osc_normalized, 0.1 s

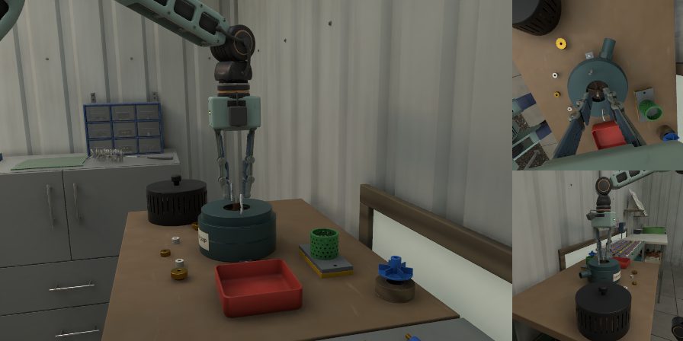R 559 184 130, 0 0 -100, 100 -1 0, 28. Camera 409 -653 326, 22 96 -19, 97 -23 -2

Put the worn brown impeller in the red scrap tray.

[0.000, 0.000, -0.016, 0.000, 0.000, 0.000, 0.59]
